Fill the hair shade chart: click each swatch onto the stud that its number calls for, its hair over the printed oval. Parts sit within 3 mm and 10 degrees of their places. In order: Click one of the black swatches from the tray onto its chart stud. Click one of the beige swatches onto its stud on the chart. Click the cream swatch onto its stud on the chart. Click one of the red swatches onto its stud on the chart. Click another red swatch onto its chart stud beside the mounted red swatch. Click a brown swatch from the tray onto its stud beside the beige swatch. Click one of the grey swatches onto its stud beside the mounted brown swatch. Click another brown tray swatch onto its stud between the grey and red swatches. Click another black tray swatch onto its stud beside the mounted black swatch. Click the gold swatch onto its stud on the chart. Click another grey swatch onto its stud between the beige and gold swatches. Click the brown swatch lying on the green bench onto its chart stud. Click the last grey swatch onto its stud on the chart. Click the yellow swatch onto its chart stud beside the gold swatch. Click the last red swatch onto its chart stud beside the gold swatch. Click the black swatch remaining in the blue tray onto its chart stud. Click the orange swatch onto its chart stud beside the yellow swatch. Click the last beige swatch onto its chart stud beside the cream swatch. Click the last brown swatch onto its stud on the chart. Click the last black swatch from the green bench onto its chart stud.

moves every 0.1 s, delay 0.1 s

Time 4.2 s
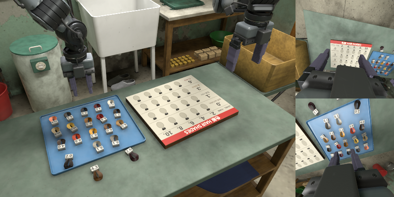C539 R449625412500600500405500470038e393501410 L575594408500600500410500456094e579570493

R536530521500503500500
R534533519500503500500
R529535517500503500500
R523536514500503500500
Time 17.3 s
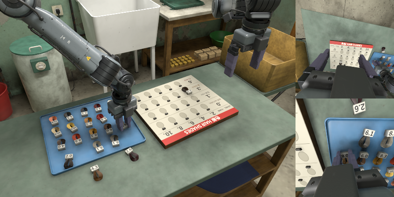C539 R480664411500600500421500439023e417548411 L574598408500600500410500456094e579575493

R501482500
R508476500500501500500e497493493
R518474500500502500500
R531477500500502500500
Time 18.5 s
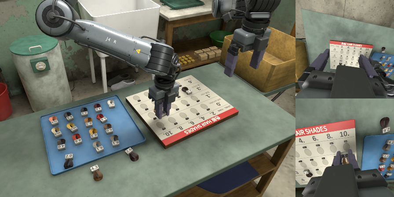C539 R516649411500600500416500446023e445560407 L574598408500600500410500456094e579575492

R523511500
R511513500500501500500
R504511500
R500506500
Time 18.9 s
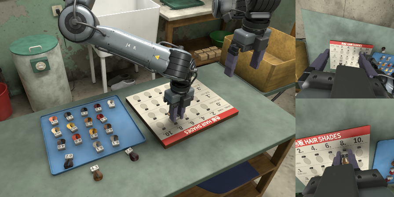C539 R529653411499600500414500449023e456564408 L574598408500600500410500456094e579575492

R499502500
hold
hold
hold
hold
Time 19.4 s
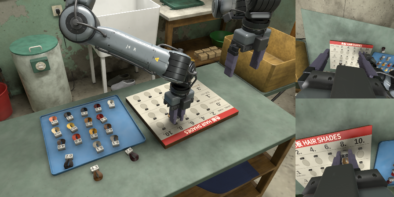C539 R529655411500600500414500449023e456564408 L574598408500600500410500456094e579575493

R500503500
R500507500
R500508500
R500507500
R499506501
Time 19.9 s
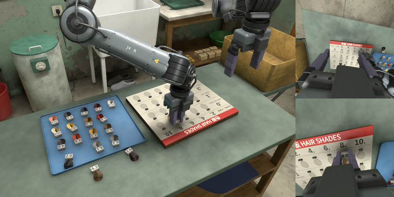C539 R529657411500600500414500449023e456564409 L574598408500600500410500456094e579575493

R498507501
R498507501
hold
hold
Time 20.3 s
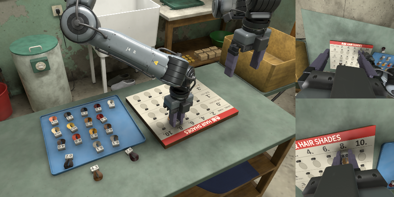C539 R529659411500600500414500449023e456564409 L574598408500600500410500456094e579575493

R496505501
R496507501
R496506501
R498504501
R499502500
R500499499
hold
R501499499
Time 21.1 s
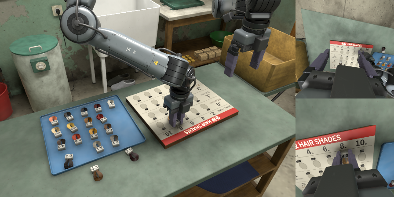C539 R529659411500600500414500449023e456564409 L574599408500600500410500456094e579575493

hold
hold
R501499499499500500515
hold
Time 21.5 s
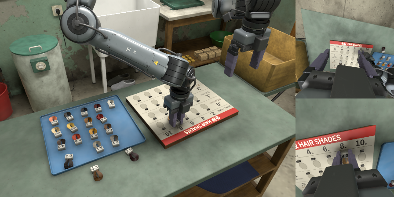C539 R529659411500600500414500449023e456564409 L574598408500600500410500456094e579575492

R501499499500500500500
hold
hold
R499500501
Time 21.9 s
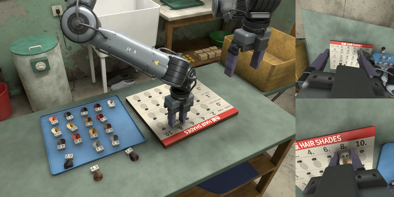C539 R530659411500600500414500449038e456564409 L574598408500600500410500456094e579575492

R499495501
R499487500
R492483503500501500500
R479484510500503500500e478496501
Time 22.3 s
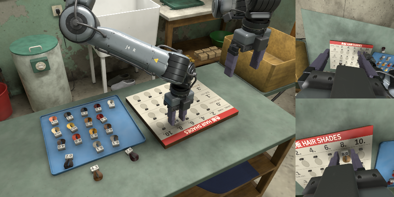C539 R529655411500600500414500450038e456564409 L574598408500600500410500456094e579575492

R465488517500504500500
R456492520500504500500
R453496522500505500500
R452498523500505500500
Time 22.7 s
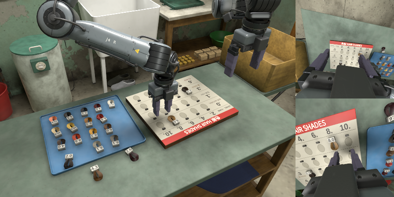C539 R513650419500600500411500455038e441561411 L574598408500600500410500456094e579575493

R452499523500505500500
R452500522500505500500e458475504
R452502522500505500500
R453503522500505500500
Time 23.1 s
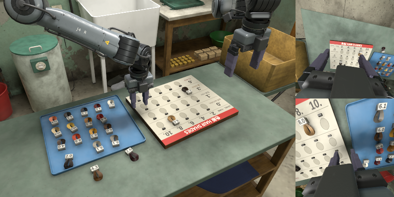C539 R494650427500600500408500461038e421552414 L574598408500600500410500456094e579575493

R453505523501505500500
R455507521500505500500
R462510517500504500500
R471514513500504500500
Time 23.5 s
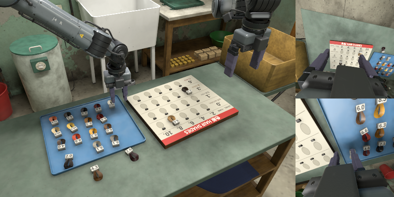C539 R474652437500600500405500468038e407541416 L574598408500600500410500456094e579575493

R482514507
R493512503
R500508501
hold
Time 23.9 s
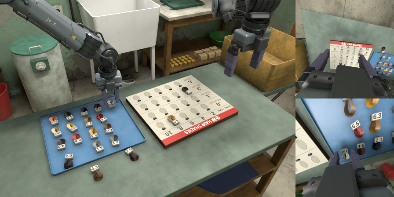C539 R465658441500600500404500472038e404539419 L574598408500600500410500456094e579575493

R500501500
hold
hold
R500506500500501500500
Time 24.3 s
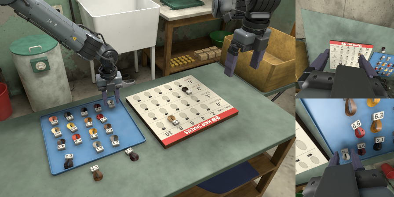C539 R465659441500600500404500472038e405540419 L574598408500600500410500456094e579575493

R499512500
R499513500
R500511501
R500506500
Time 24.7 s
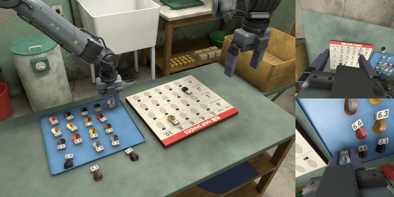C539 R465663441500600500404500473038e406542420 L574598408500600500410500456094e579575493

R500502500
Re501499496
R500500500500500499462
hold
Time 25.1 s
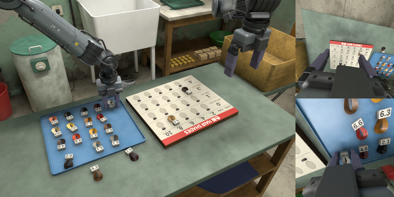C539 R465664441500600500404500473038e407543420 L574598408500600500410500456094e579575493

R500500500500500500500
hold
R500500500
hold
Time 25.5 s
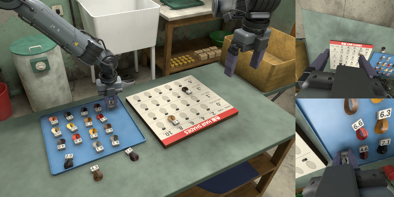C539 R465664441500600500404500473023e407543419 L574598408500600500410500456094e579575493

hold
hold
R500491500
R502482499
R507476495500498500500
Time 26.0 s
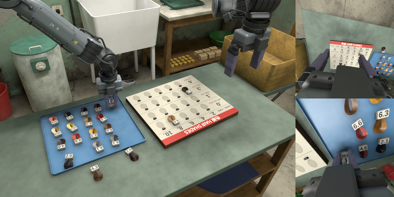C539 R465663441500600500404500473023e406542419 L574598408500600500410500456094e579575493

R517474491500496500500
R528477486500495500500
R537483482500494500500
R541489479500493501500
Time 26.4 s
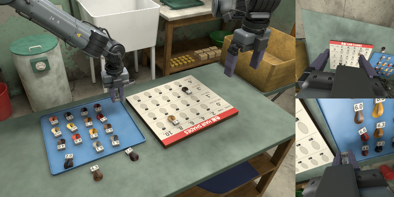C539 R474651436501600500406501467023e406539416 L574598408500600500410500456094e579575493

R543493478500494501500e530525491
R543496478500494500500e534525490
R542499478500493500500e536524492
R540502479500494500500e537522493
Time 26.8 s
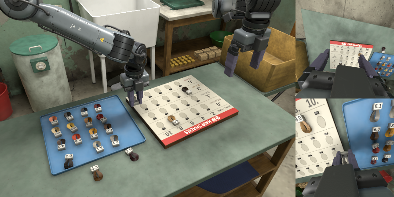C539 R493648426501600500409500458023e418549413 L574598408500600500410500456094e579575493

R538505481500495500500
R530509485500495501500
R521511490500496500500
R511512494500498500500
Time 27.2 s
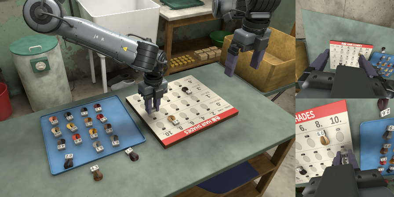C539 R508651419500600500413500450023e433558410 L575598408500600500410500456094e579575492

R502511498
R500506500
hold
hold
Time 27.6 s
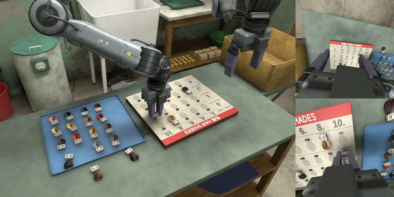C539 R510655418500600500414500450023e437559410 L574598408500600500410500456094e579575492

R499504501
R499508501
R500508501
R500506500
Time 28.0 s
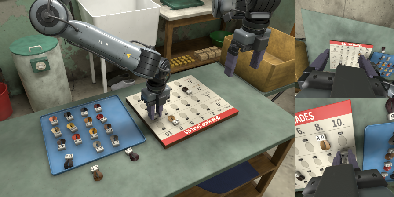C539 R509657418500600500414500450023e437559410 L574598408500600500410500456094e579575492

R498508500
R496510501
R495510502
R493513502
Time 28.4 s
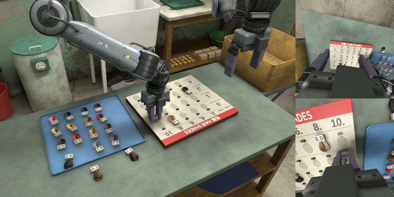C539 R509659418501600500414501450023e437560411 L574598408500600500410500456094e579575493

R493514502
hold
R495510502
R497505500
R499502500
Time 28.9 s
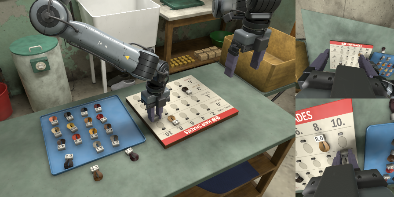C539 R509659418501600500414501450023e436560411 L575599408500600500410500456094e579575493

R500499500
R501499499
hold
hold
hold
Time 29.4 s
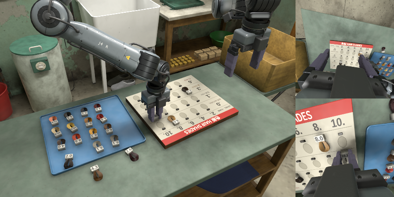C539 R509659418500600500414500450023e437560411 L574598408500600500410500456094e579575492

R501499499500500500515
hold
hold
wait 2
R499500501
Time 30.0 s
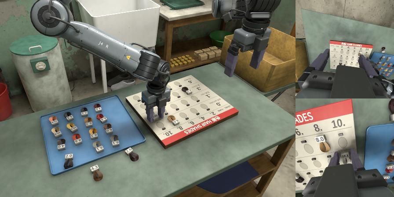C539 R510659418500600500414500450038e437560411 L574598408500600500410500456094e579575492

R499495501
R500487500e498497496
R493483500500499500500
R480483500500498500500
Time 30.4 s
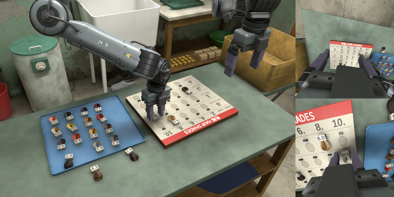C539 R510657418500600500414500450038e437559410 L574598408500600500410500456094e579575492

R467487501500497501500
R459492502500496501500
R456496502500496500500
R454498501500496500500
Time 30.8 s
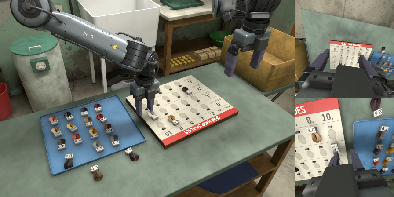C539 R497650418500600500416500446038e425552409 L574598408500600500410500456094e579575492

R454500501500496500500
R455503501500496500500
R455505501500496500500
R457507501500496499500
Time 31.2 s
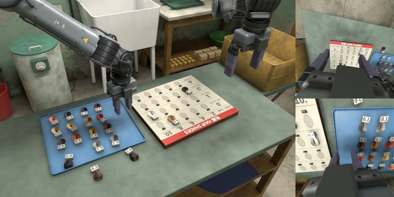C539 R479650419500600500419500441038e410540410 L574598408500600500410500456094e579575492

R464510501500497499500
R474514501500498500500
R485515500500498500500
R494513500e503503499
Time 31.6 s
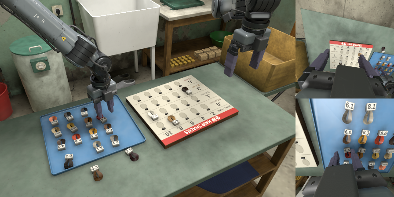C539 R462654419500600500422500437038e403532412 L574598408500600500410500456094e579575492

R499508500
R501503500
hold
hold
